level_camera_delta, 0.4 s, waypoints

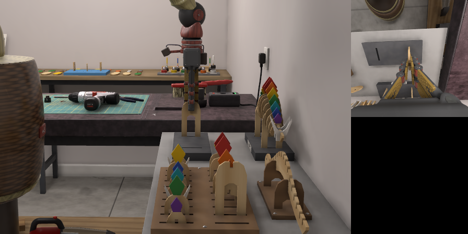R 50 274 1609, 0 100 0, 2 0 100, 5. Camera 382, 0 19 98, 100 0 0

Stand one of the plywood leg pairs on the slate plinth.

R500502499501500500515
